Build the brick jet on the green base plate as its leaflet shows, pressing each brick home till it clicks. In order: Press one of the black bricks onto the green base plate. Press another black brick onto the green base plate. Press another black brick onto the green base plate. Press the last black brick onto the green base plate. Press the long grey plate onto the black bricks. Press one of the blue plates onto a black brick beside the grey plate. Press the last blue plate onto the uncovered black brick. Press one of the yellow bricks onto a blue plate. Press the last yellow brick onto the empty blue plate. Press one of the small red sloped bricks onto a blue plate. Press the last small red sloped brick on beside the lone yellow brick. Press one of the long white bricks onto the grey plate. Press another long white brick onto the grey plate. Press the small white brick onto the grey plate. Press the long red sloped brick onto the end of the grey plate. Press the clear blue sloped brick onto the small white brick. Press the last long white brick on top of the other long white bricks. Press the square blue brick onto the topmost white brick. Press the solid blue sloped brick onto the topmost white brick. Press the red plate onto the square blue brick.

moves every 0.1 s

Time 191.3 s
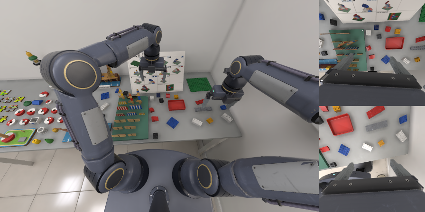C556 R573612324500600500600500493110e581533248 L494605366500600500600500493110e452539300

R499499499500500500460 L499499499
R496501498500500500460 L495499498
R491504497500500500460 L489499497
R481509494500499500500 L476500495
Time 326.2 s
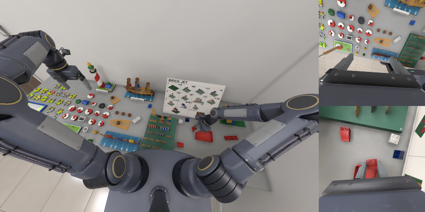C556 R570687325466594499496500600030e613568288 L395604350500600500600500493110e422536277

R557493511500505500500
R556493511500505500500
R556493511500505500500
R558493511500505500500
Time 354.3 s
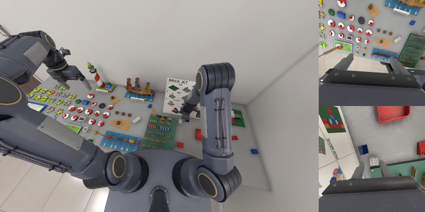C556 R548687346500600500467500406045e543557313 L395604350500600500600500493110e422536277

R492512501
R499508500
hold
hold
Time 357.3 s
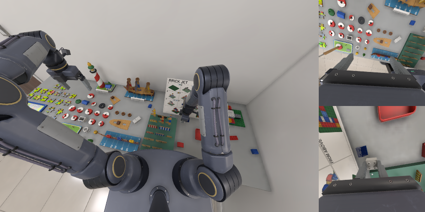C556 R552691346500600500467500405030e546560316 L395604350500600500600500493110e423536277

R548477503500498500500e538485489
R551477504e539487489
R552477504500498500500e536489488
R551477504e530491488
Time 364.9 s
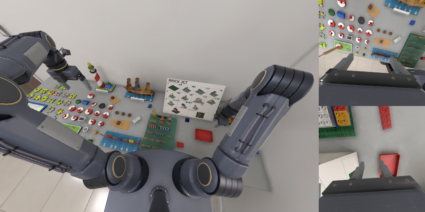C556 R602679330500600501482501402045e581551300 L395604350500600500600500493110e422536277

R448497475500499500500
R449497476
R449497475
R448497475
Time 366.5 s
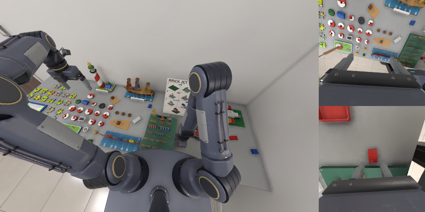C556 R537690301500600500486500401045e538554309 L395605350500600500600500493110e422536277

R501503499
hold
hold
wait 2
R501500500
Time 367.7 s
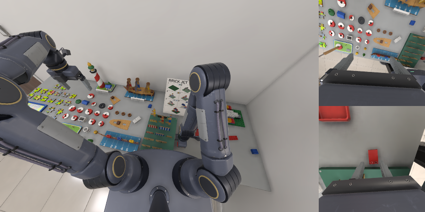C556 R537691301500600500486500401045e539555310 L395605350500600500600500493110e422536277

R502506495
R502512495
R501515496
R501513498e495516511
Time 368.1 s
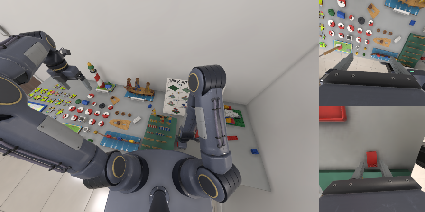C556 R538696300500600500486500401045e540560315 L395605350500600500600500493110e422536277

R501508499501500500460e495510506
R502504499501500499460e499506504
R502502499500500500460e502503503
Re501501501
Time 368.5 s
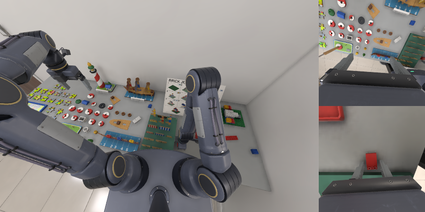C556 R538698300500600501486501401045e539563317 L395604350500600500600500493110e422536277

hold
R501499499500500500468
hold
hold
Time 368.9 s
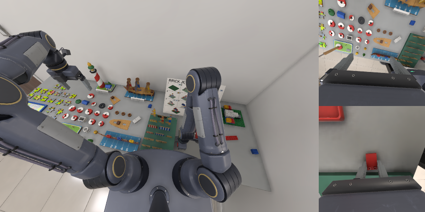C556 R538698300500600500486500401030e539563317 L395604350500600500600500493110e422536277

hold
R500500499
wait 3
R501494499
R501485499
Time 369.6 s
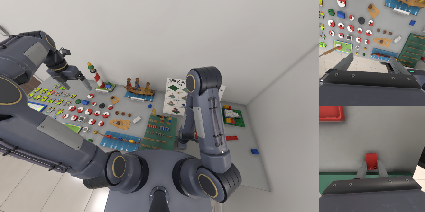C556 R538696300500600500486500401030e539562317 L395605350500600500600500493110e422536277

R501472499
R503462500
R511459503
R522463508
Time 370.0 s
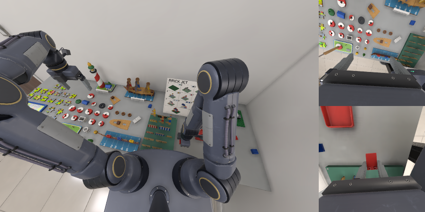C556 R541681301500600500486500401030e541546301 L395605350500600500600500493110e423536278

R536476514
R547490519500501499500
R552499522
R553501522
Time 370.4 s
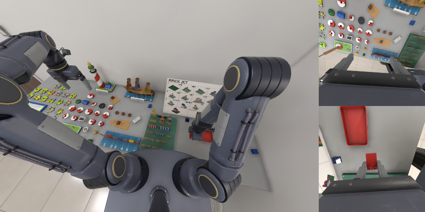C556 R560677309500600500485500401030e554541295 L395605351500600500600500493110e422536278

R553501521500501500500
R552501521
R551502521
R552502522501501499500
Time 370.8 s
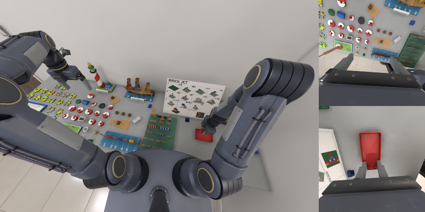C556 R582678318500600500484500401030e570544296 L395604350500600500600500493110e422536277

R552501522
R551501522
R550501521500501500500
R551501521
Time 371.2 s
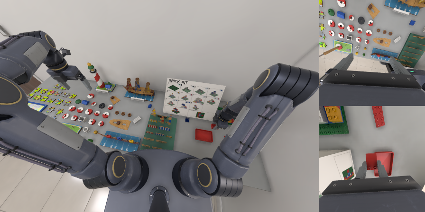C556 R603678327500600500482500402030e581549298 L395604350500600500600500493110e422536277

R550501521
R551501521
R551501521
R550501521500501500500
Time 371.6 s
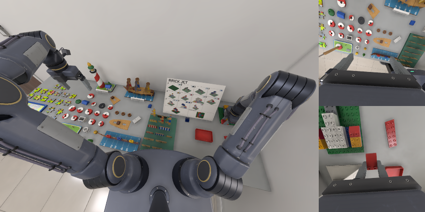C556 R625679335500600500482500402030e591557301 L395604350500600500600500493110e422536277

R550501521
R551501522501501499500
R551501522501501499500
R550501522
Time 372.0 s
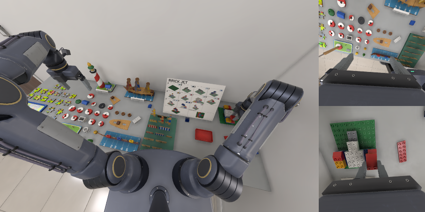C556 R646680345500600500481500402030e600569305 L395604350500600500600500493110e422536277

R551501521
R549501521501501499500
R541505517
R530509513
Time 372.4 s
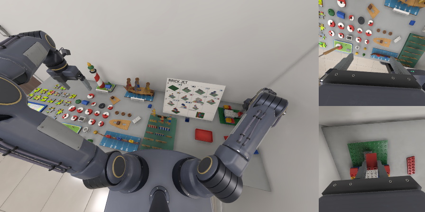C556 R665682352500600500480500402030e609587307 L395604350500600500600500493110e422536277

R517512508
R506512503
R501507500
hold
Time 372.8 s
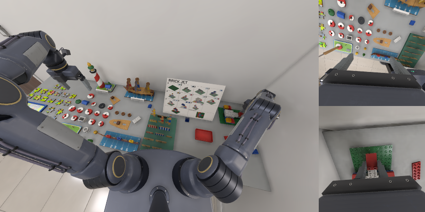C556 R668686353500600501480501402030e611596308 L395604350500600500600500493110e422536277

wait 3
R499499499
R498498499
hold
hold
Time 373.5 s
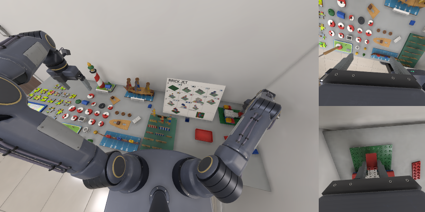C556 R667686353500600501480501402030e611596308 L395604350500600500600500493110e422536277

hold
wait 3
R498502500
R498504500
R498505500
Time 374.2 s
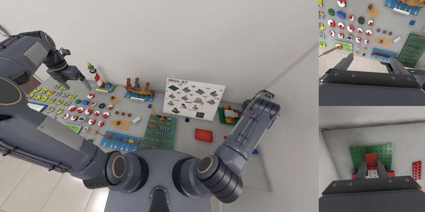C556 R667687354500600501480501402030e611596308 L395604350500600500600500493110e422536277

R499504500
R499504500500500501500
R499503500
R499503499
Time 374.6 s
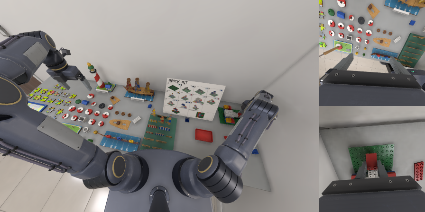C556 R667689354500600500480500402030e612599308 L395604350500600500600500493110e422536277

R499503499
R499507498
R498511498
R498512498
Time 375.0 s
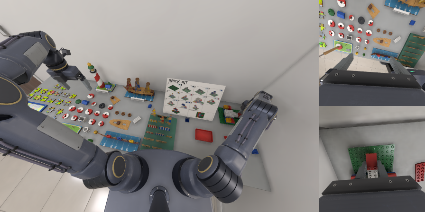C556 R667690354500600501480501402030e612599309 L395604350500600500600500493110e422536278

R498513497
R497514497
hold
hold
R498507498
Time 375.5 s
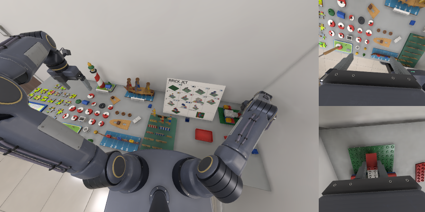C556 R667690355501600501480501402030e612600309 L395605351500600500600500493110e423536278

R499501499499500501510
R499499499499500501509
hold
hold
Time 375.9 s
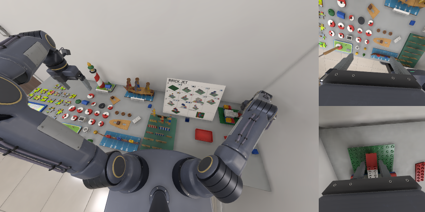C556 R667690354500600500480500402040e611599308 L395604350500600500600500493110e422536277

R500498498
R499492499
R497486498
R487482495500495499500
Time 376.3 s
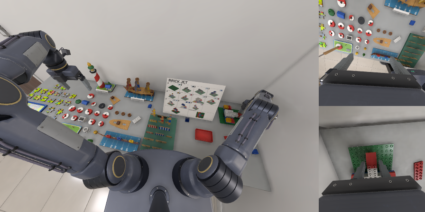C556 R666687354500600500480500402039e611597308 L395604350500600500600500493110e422536277

R475483491500490499506
R463487487500485500500
R455491484500481500500
R452494484500480500500
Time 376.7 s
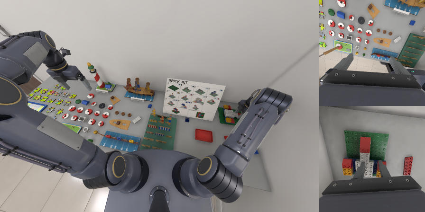C556 R653682349501600500500500400043e605578307 L395604350500600500600500493110e422536277

R451495485500480500500
R451496486499480501500
R451495487499479501500
R451496490500479500500
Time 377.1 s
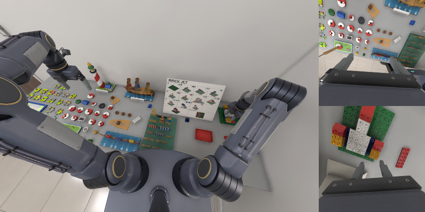C556 R632680344500600500529500404045e597565303 L395604350500600500600500493110e422536277

R451497492500480500500
R451499495499480500500
R451501497500480500500
R451503498500480500500
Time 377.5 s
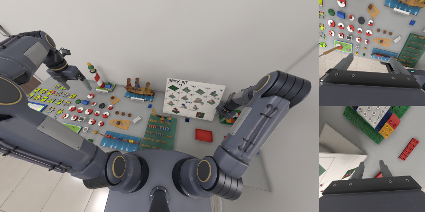C556 R612680343501600500556500417045e590558302 L395604350500600500600500493110e422536277

R450505499500480500500
R451506501500480500500
R451506502499480500500
R450506504499479500500
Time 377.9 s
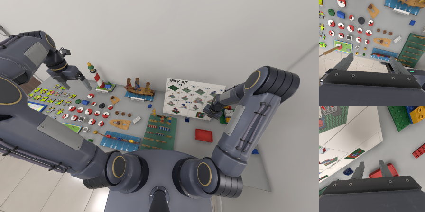C556 R591683344501600500578499437045e581556306 L395604350500600500600500493110e422536277

R450506506500479500500
R450507508500479501500
R452507509500480500500
R457507509500483500500
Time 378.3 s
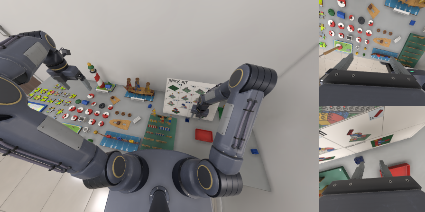C556 R571686347501600500593499463045e571557311 L395604350500600500600500493110e422536277

R464507507500486500500
R478509504500491501500
R491511502
R499508500501499500500
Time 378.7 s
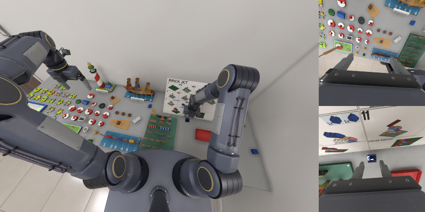C556 R560690350501600500597499477045e565561315 L395604350500600500600500493110e422536277

R501503499
R501500498500500500500
hold
hold
